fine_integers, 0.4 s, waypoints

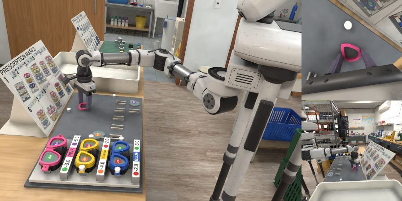R 830 7 29, 0 0 -100, 91 -42 0, 56. Base. Camera 252 901 619, 25 -85 -46, -94 -33 11
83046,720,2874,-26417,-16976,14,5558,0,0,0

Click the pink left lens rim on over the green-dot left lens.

81516,5470,6767,-27483,-15199,-10,4657,4,-6,-1
